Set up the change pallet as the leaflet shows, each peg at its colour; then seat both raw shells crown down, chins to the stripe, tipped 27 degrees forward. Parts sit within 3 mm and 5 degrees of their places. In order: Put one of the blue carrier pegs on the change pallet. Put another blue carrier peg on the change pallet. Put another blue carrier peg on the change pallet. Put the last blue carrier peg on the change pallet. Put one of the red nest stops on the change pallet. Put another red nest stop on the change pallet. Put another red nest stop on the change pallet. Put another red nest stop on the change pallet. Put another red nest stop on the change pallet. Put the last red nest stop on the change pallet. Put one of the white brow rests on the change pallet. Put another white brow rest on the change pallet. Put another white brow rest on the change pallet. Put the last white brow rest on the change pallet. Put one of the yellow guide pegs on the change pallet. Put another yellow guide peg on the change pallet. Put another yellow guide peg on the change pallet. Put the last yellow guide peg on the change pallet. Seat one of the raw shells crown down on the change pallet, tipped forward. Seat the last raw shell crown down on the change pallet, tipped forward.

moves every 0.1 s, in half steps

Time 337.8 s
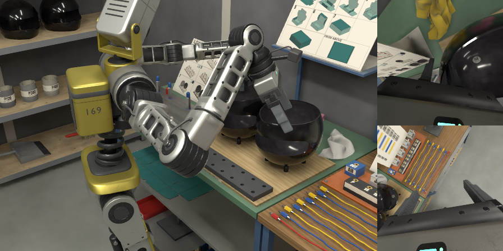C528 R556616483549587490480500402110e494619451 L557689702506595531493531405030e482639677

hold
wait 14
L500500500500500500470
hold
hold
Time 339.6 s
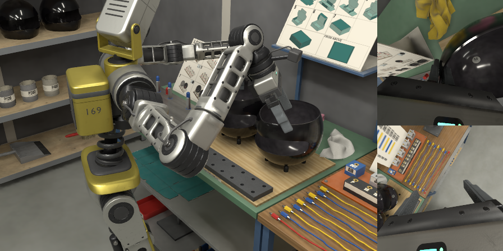C528 R556616483549587490480500402110e494619451 L557689702506595531493531405006e482639676

hold
hold
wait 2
L498486501
L498472501
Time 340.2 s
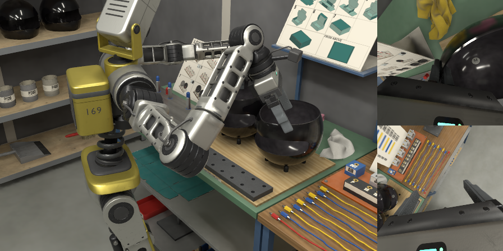C528 R556616483549587490480500402110e494619451 L557688703506594532494533406006e482639677

L499452498
L498436497
L483428508496500498500e486466521
L466432524498498497500
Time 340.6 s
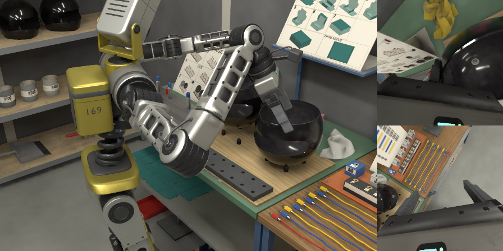C528 R556616483549587490480500402110e494619451 L555675704507594533493533406006e480634679

L448442541501498494500
L434452549499500493500
L426458555499500493500
L425462556501498494500
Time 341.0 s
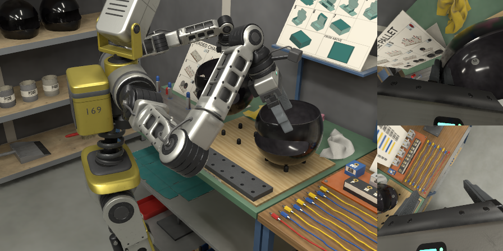C528 R556616483549587490480500402110e494619451 L541666716512593536495537407006e466632690

L426466558502498493500
L425472556501498494500
L423474558501498494500
L422476559501498494500
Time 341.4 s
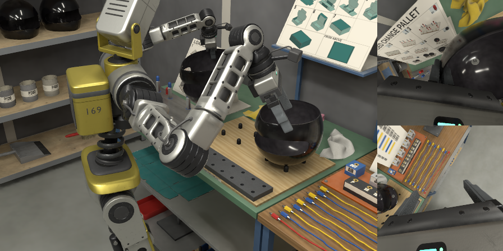C528 R556616483549587490480500402110e494619451 L525660729516591540498540409006e450631697

L422478559501498492500
L423480558499500493500
L422482559499498493500
L423482560501498494500
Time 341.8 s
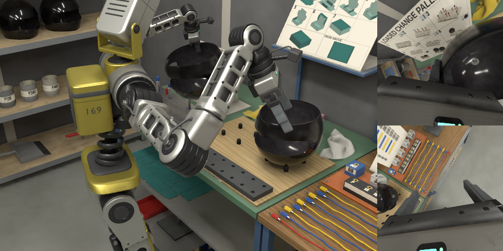C528 R556616483549587490480500402110e494619451 L508657742521588542501543410006e432629699

L423484560501498494500
L422488559499498493500
L420490560501498492500
L420492560502498493500
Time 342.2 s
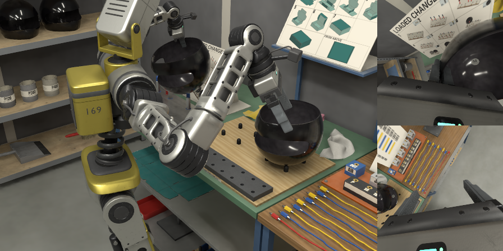C528 R556616483549587490480500402110e494619451 L492655755525586545503545411006e417625698

L422492559501498494500
L420494557501498494500
L420498557502498493500
L420500560502498493500e460488485
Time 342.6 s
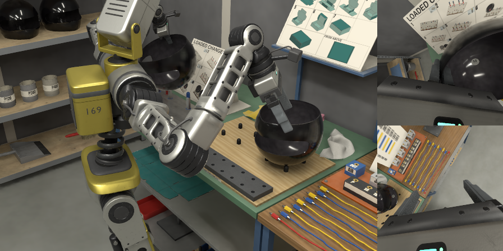C528 R556616483549587490480500402110e494619451 L475655769529583548506548413006e406620696

L422502559502498493500e470494488
L422506559502498493500e479494489
L423510558502498493500e484498492
L422516556501498494500
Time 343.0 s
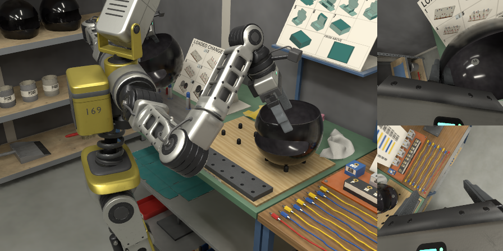C528 R556616483549587490480500402110e494619451 L459657782533579551509552415006e401619694

L426524555501498492500
L431534551501498494500
L450538537499500496500
L471538518498500497500
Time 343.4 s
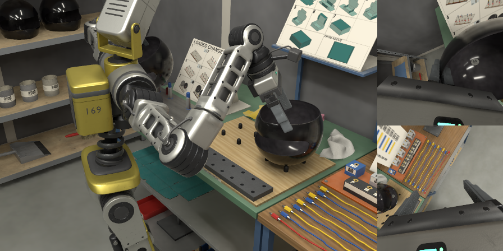C528 R556616483549587490480500402110e494619451 L446665792537576553512553416006e403620694

L488522504
L496504498
hold
hold
hold
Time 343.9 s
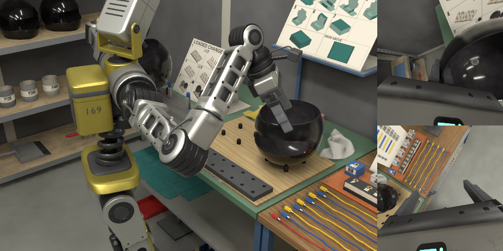C528 R556616483549587490480500402110e494619451 L445667793536576553512553416006e404621695

hold
L501496494498500497500
L499496493
hold
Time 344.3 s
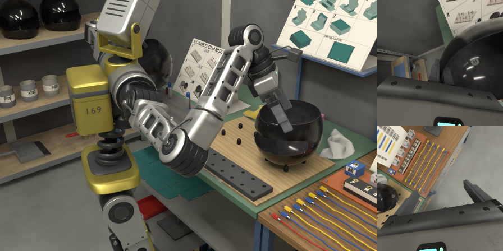C528 R556616483549587490480500402110e494619451 L445667793537576554513553416006e403621694

hold
hold
hold
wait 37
L500504497
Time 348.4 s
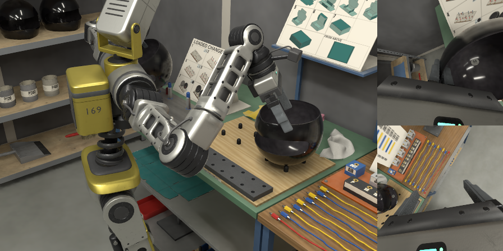C528 R556616483549587490480500402110e494619451 L445667793537576554513553416006e403621694

L499510498498498497500
L499516498
L498516497
L499516496
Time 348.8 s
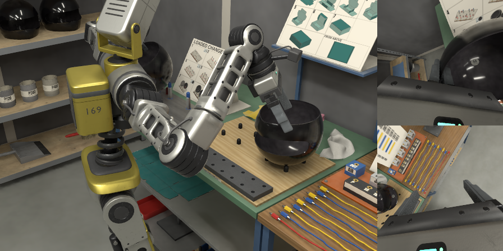C528 R556616483549587490480500402110e494619451 L445671793537575554514553416006e403621694

L500512497496500498500
L500508497
L499504496
hold
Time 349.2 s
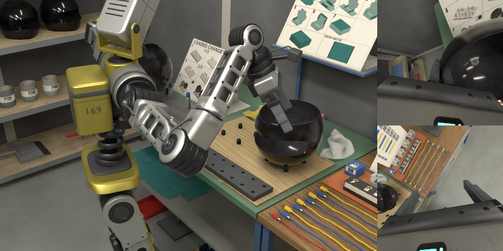C528 R556616483549587490480500402110e494619451 L445674793537576553514552416006e404622695

hold
hold
L500498500499498498524
L500500500502500499500
L502502499501500502500
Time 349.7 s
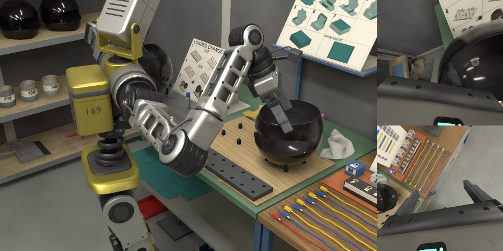C528 R556616483549587490480500402110e494619451 L445673793538575554514553417030e404621695

hold
hold
hold
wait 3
L500500503
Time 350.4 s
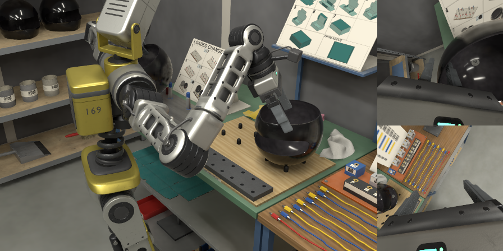C528 R556616483549587490480500402110e494619451 L445674793537575554514553416030e404621695

hold
hold
hold
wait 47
L495492494
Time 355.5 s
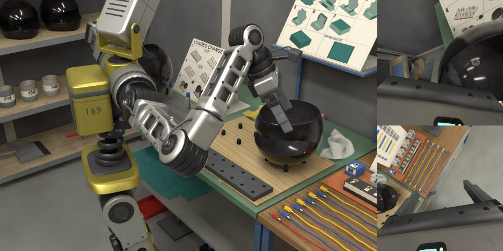C528 R556616483549587490480500402110e494619451 L445674793537575554514553416030e404622695

L489482486
L481466476
L480454468
L475446461
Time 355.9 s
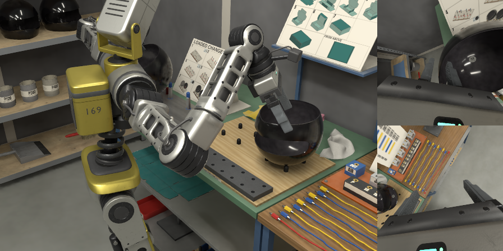C528 R556616483549587490480500402110e494619451 L442667788537575554514553417030e396617691

L474444454
L488446446499502498500
L511454436
L539468424497504500500
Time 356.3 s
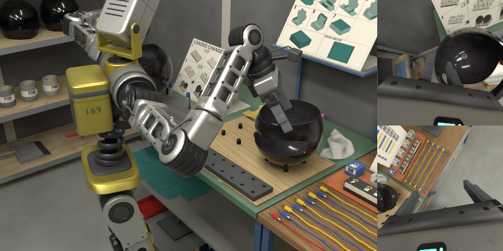C528 R556616483549587490480500402110e494619451 L441655775538575554514553416030e386610683

L563480415494504499500
L575490414494504499500
L579496416494504499500
L583498417494506499500e504490499
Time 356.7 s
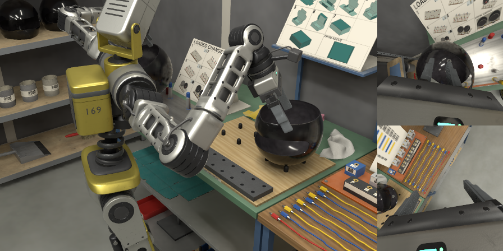C528 R556616483549587490480500402110e494619451 L456653756539577550511550414030e383603679

L584500419494506499500
L585504421496504498500
L585504421496504498500
L585504421494504499500
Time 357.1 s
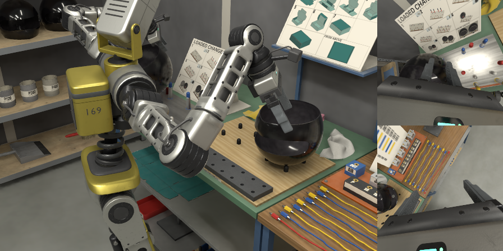C528 R556616483549587490480500402110e494619451 L474653739541578547509547412030e386603681

L585506423494504499500
L585506423496504498500
L585506423496506498500
L586506422494506499500
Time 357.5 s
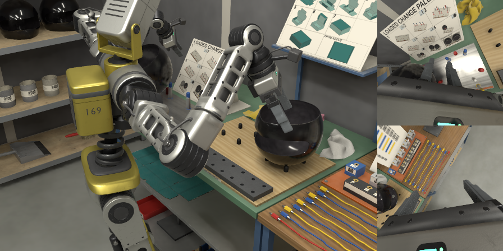C528 R556616483549587490480500402110e494619451 L492654722543579543506545411030e395608689

L586508422494504499500
L586508425496504498500
L586508425496504498500
L586508425496504498500e611590522
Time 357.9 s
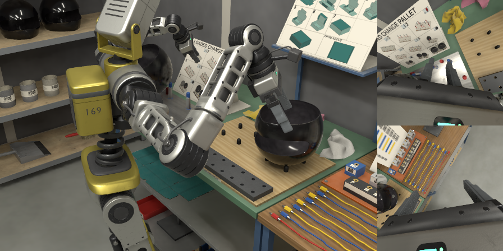C528 R556616483549587490480500402110e494619451 L510656706545581539504541409030e414625698

L588508424496504498500e619576509
L588508424497504500500
L588510424496504501500
L589510425494504499500
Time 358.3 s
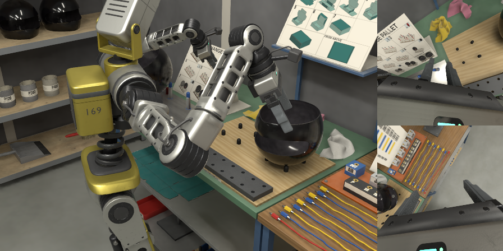C528 R556616483549587490480500402110e494619451 L527657692546581535502539408030e439640697

L588510424496504498500
L586512425497504500500
L587512427496504498500
L587512427496506498500
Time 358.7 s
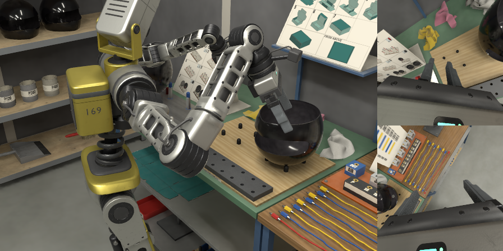C528 R556616483549587490480500402110e494619451 L548660673547582531499536407030e462645689

L587512427496506498500
L588514428496504498500
L590516430496504498500
L590518430496504498500
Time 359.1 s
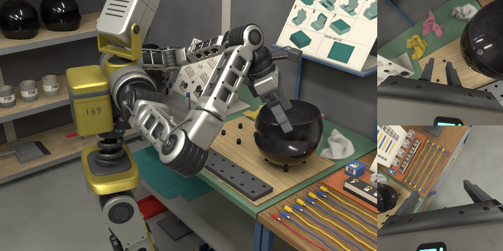C528 R556616483549587490480500402110e494619451 L567663658549583527496533406030e479646676

L589522432496504498500e565486434
L590528437496504498500
L588532447496504498500
L570536466
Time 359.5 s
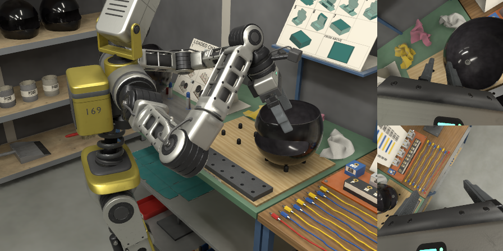C528 R556616483549587490480500402110e494619451 L585669645549584524494531405030e493643661

L547534486499502498500
L523522500
L507508502
hold
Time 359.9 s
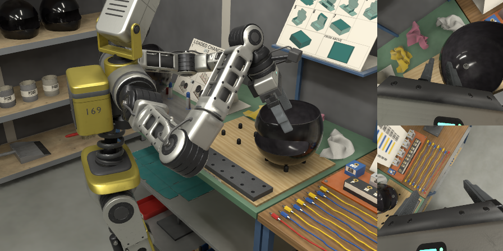C528 R556616483549587490480500402110e494619451 L590673644550583523494530405030e496643655

hold
hold
hold
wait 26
L517522505500506500500
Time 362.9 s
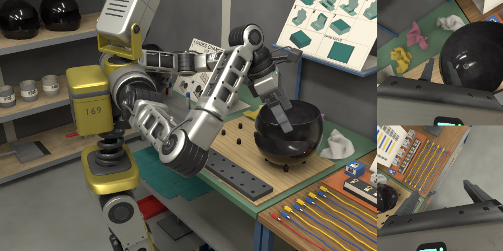C528 R556616483549587490480500402110e494619451 L590673644550583523493530405030e496643655

L533544510499510498500
L544560514499508498500
L547562514500506500500
L537550512
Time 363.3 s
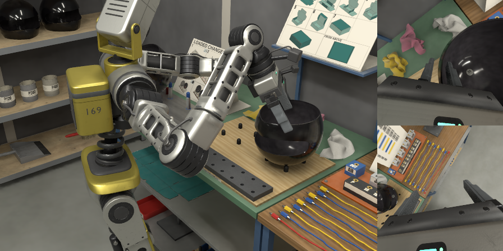C528 R556616483549587490480500402110e494619451 L599686647551584520488530405030e499643648

L525534509
L514516505
hold
hold
